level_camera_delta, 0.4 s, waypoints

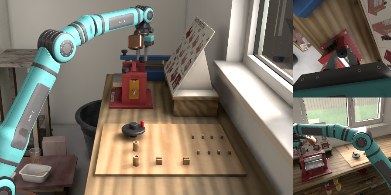R -12 488 1878, 0 100 0, 96 0 -30, 30. Base. Camera 1459, 1 35 94, 100 -2 0

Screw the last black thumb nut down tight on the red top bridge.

R500500500500515500470
